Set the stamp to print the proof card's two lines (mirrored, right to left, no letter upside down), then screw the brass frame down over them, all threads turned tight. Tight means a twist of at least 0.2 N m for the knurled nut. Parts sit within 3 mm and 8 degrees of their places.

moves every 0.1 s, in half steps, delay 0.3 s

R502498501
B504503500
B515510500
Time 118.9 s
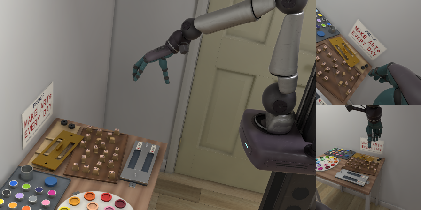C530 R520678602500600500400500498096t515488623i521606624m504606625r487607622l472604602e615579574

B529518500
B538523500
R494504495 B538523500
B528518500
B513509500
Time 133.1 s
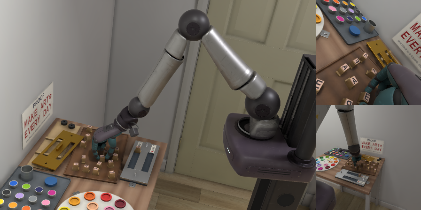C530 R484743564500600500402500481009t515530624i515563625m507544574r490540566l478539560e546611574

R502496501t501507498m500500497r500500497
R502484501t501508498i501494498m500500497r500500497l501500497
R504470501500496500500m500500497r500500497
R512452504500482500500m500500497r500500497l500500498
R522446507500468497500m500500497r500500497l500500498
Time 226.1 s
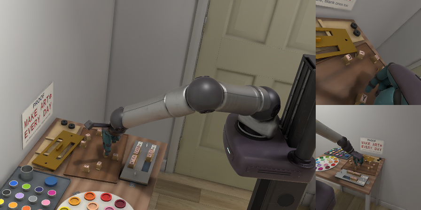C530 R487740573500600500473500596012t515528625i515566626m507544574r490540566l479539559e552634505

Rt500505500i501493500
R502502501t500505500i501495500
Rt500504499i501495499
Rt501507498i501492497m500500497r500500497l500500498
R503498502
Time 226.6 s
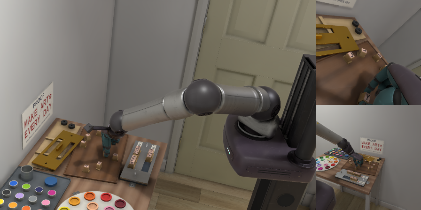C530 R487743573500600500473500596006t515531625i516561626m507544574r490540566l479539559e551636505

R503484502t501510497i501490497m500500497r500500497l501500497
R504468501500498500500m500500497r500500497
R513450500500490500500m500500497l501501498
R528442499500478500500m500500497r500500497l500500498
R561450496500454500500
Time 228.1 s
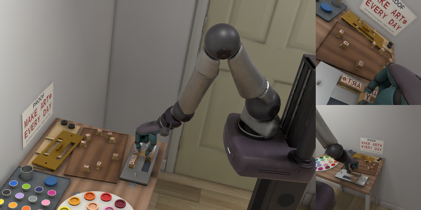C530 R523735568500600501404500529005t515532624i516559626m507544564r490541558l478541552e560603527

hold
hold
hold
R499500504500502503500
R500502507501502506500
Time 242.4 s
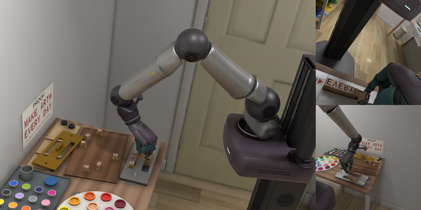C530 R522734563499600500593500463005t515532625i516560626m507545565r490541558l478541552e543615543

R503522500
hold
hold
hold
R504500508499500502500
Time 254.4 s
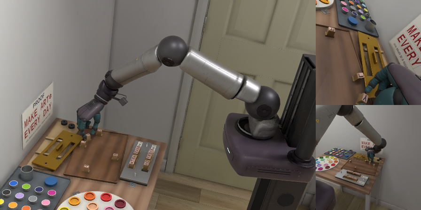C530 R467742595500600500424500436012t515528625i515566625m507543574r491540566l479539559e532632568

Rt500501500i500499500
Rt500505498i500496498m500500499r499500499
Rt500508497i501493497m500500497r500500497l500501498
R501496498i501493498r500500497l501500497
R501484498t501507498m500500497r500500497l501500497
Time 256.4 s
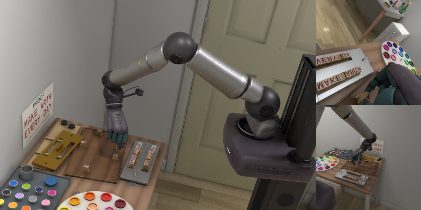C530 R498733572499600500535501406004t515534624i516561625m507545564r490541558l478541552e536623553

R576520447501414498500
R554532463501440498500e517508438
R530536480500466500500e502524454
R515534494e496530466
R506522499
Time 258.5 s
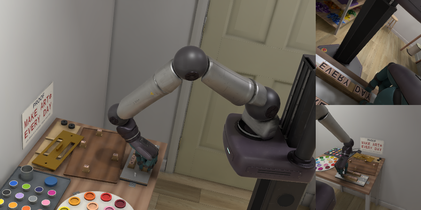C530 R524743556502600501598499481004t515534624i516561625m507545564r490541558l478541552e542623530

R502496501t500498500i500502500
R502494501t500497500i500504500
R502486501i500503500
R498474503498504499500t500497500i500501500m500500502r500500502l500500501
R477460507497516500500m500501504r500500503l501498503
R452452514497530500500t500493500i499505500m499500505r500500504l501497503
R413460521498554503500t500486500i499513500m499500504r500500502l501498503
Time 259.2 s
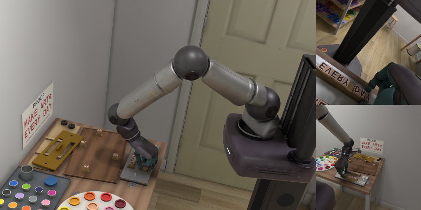C530 R524742556502600501598499481009t515530624i515565625m507545564r490541558l478541552e543623529

R381472527498572503500t500488500i500512500m500498505r500500502l500500502
R357486532495588504500r500500502l500500502
R345494535495596504500m500500504r500500502
R341498537496598505500r500500502l500500502
R339498536496600505500r500500502
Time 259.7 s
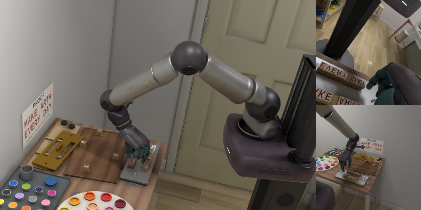C530 R512735558501600499590499457027t515518624i515576625m506544570r490541562l479538556e540623536

R339498536497600508500
R339498533497600508500r500499501
R339500533498600509500r500499501l501501501
R343504531500598507500
R362512528500586507500
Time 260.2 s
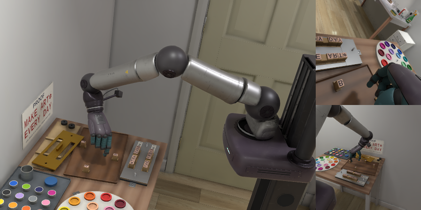C530 R480734565497600498543500410031t515515624i515578625m506544574r490541565l478538559e531635554

R387518522500572507500
R426522514501548506500
R457520507502528504500
hold
R494506501500506503500
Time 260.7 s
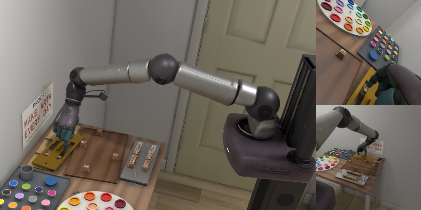C530 R450735571493600501481500402031t515515624i515578625m506544574r490540566l479539560e527648564

hold
hold
hold
R500506500500498500500
R501514498
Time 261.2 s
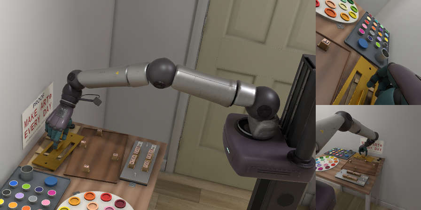C530 R444738572492600503469500405031t515515624i515578625m506544574r490540566l479539560e527651565

R502520501
R503520500
R502514501
R503508500t500505500i500495500
R502506501
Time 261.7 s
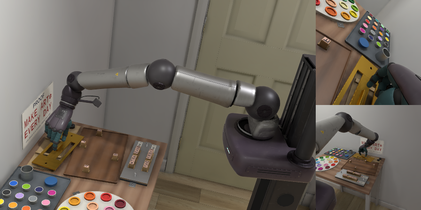C530 R444740572492600503469500405031t515515624i515578625m506544574r490540566l479539560e526653565

Rt500505500i500495500
Rt500504500i500495500
R503500500t501500500
Ri500499500
Rt501509498i501491498m500500498r500500499l500500499
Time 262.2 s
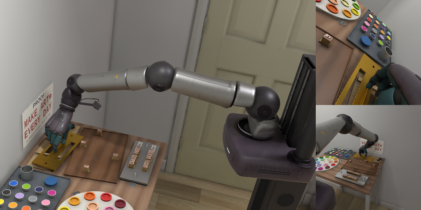C530 R444742572492600503469500405024t515520624i515574625m506544574r490540566l479539560e526655566

Rt501519496i502483496m500500497r500500497l500500497
R502498501t502523494i503478494m500500497
R503490500m500500497r500500497l501500497
R504480501t502523494i503478494m500500497r500500497
R508466499m500500497l501501498e504470498
R516452499m500500497r500500497l500500498
R531446499502498501500
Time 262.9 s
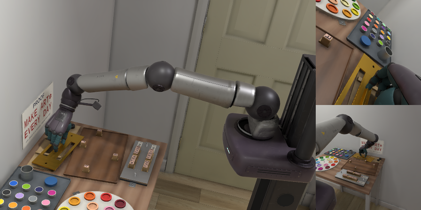C530 R444742572492600502469500405021t515522624i516571625m506544571r490540563l479539557e526655566

R554450499m500500497r500501497l500500498
R577462498500496500500
R596476496500496500500m500500497r500501498l500501498
R610488498500494500500
R616494496
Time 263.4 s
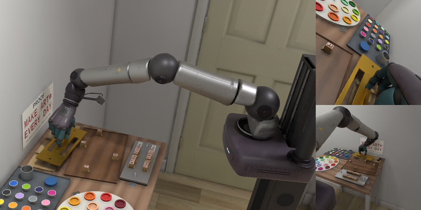C530 R447736572492600503470500405021t515522624i516571625m506544567r490540559l479540554e528645563

R618494497498494499500m500501499r499501499l500501499
R619496496
R618496497498494499500
R621496497501494498500r500502499
R621496497501494498500
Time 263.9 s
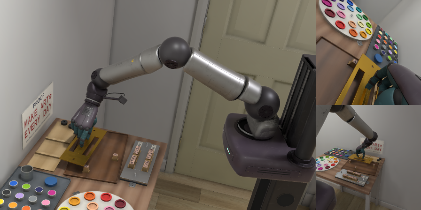C530 R469733571491600503473500404021t515522624i516571625m506544563r490541557l478541552e534627557

R621496497501494498500
R618496497
R618496497498496499500
R612496498498496499500
R605496497500494500500
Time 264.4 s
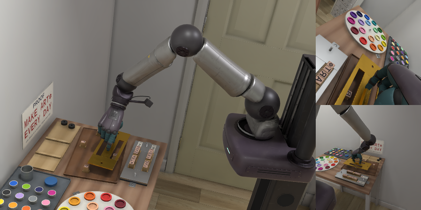C530 R493733570491600502476500403021t515522624i516571625m506545563r490543556l478542551e541616555

R588500497
R570504498
R546510500500498497500
R524512501
R512512501
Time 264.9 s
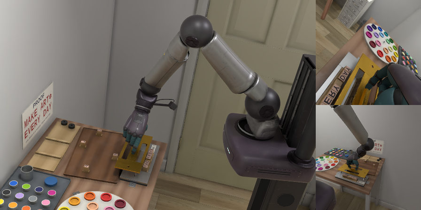C530 R513733570491600502479500402021t515522624i516571625m506545563r490543556l478542551e546608555

R506508499
R504504501
hold
hold
hold
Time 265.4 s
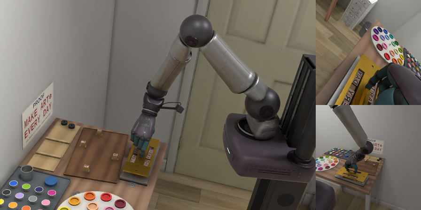C530 R520736569492600502481500402021t515522624i516571625m506545563r490543556l478542551e546609556

hold
R500494500499502502500
R498494499497504500500
hold
R501498498
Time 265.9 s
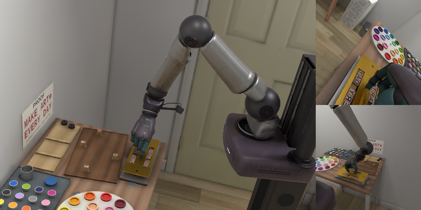C530 R521736570492600502481500402021t515522624i516571625m506545563r490543556l478542551e545609556

R501500498
R503502500
R502504501
R502504501
R502504501
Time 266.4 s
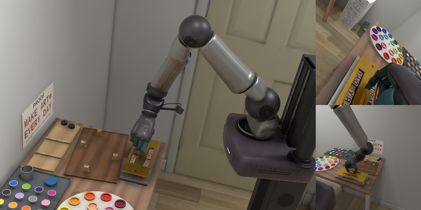C530 R520736569492600501479499402021t515522624i516571625m506545563r490543556l478542551e545609557

R502506501
R502506501
R502508501
R502508501
R503510500
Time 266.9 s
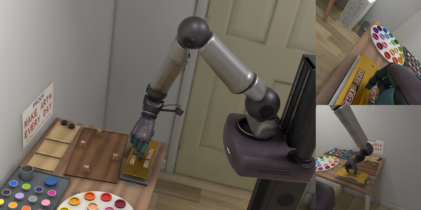C530 R520738569492600501479499402021t515522624i516571625m506545563r490543556l478542551e544611557

R503508500t503523494
R503506500
R502504501
R502504501
hold
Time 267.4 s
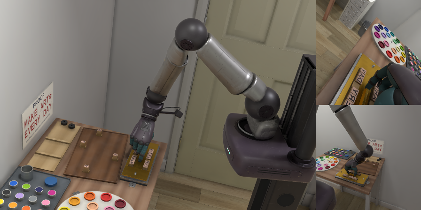C530 R520741569492600501479499402021t515522624i516571625m506545563r490543556l478542551e543613558

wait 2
R502500501t501512498i500489498
R502498501t500500501i500499500
Rt500498500i500502500
R502496501t500496500i501504500
Rt500495500i500505500m500499503r500499502l500499501
R502494501m500499507r500496504l501497503
R503490500t499498500i499502500m500498507r500499505l501498505
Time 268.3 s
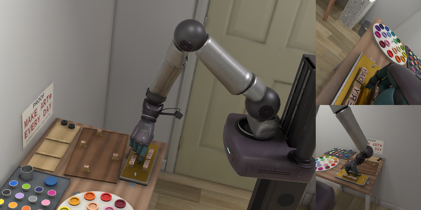C530 R520742569492600501479499402024t516520625i516573626m506545563r490543556l478542551e542614558

R501482498m500500506r500499503l501499503
R500474500500500497500m500500505r500501504l500500502
R500468500499500494500r500500504l500500502
R500474500499500492500
R500482500499500492500r500500502l501500502
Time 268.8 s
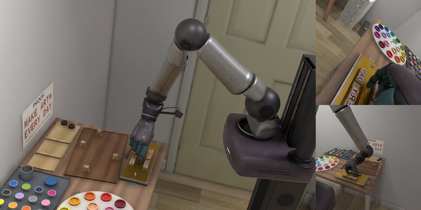C530 R520740569492600501479499402030t515516625i516577626m506543571r490541561l479539555e543612558

R502490501499500492500r500500502
R502496501499500492500r500499501l500500502
R502498501r500499501
R502500501501500496500l500500501
hold
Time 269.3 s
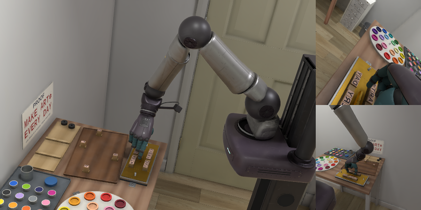C530 R520736569496600500479499402030t515516625i515577626m506544574r490541565l479539558e545610556

hold
hold
hold
Rt500497501i500505501m500500505
Rt500489501i502514501m499505523
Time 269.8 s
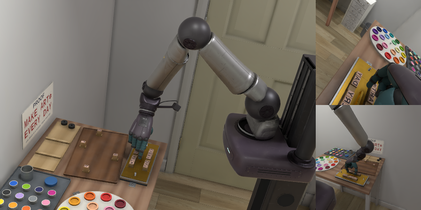C530 R520736569500600500479500402030t515516625i515577626m506544574r490540566l478539559e545610555

Rt500480500i505521500m498528544
Rt500477498i507519498m498552542
Ri506514497m499554524
Rt500492498m503533505
Rm502515500
hold
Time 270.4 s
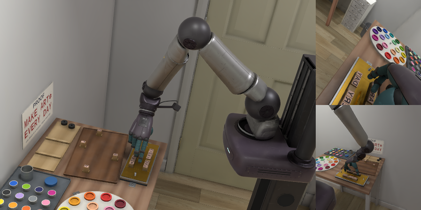C530 R520736569500600500479500402074t515495625i520599626m504570619r490540566l478539559e545610555

R499498502t500505501i500492501m500492500
R491496506500502500500t500511501i500483501m500488500
R479494514500506500500t500515501i500485501m500488500
R457494530500514500500t500513500i500487500m500488500
R434492543500520500500t500512500i500487500m500488500
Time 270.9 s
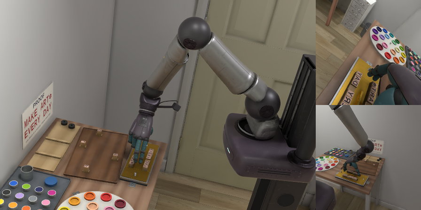C530 R520736569500600500479500402096t515489623i523603625m506603625r490540566l478539559e545610555

R409492556500526500500t500513500i500488500m500488500
R396492564499530502500t500512500i500488500m500488500
R388496570499532502500t500511500i500495500m500488500
R387496572499532502500t500509500i500495500m500495500
R385498571500532500500t500503500i500497500m501496500
